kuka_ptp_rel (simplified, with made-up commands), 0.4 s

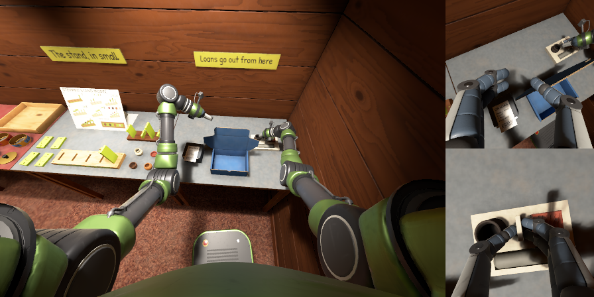R joints 18 36 43 48 -69 58, 746 -343 850, 43 -7 -90, -17 -99 -1, 7, tips 0 -12 146, 12 12 147, -12 12 147. L joints -3 35 90 58 -110 68, 692 49 1130, 48 -39 -79, -64 -77 -1, 35, tips 0 27 145, 12 -26 147, -12 -26 147. Torso joints 691. Base. Head -3 56. Camera 107 -5 1685, 56 -3 -83, -6 -100 0

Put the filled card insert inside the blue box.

R: PTP_REL {A1 -0.06, A2 0.04, A3 -0.14, A4 0.01, A5 0.10, A6 -0.02}
R: GRIP(0.0)
R: SET_thumb({thumb_x 0.0, thumb_y 13.5, thumb_z -7.7})
R: SET_index({index_x 0.0, index_y -10.4, index_z -5.3})
R: SET_middle({middle_x 0.0, middle_y -9.9, middle_z -5.2})
L: PTP_REL {A1 0.01, A2 0.04, A3 -0.09, A4 0.00, A5 0.01, A6 -0.04}
L: GRIP(35.3)
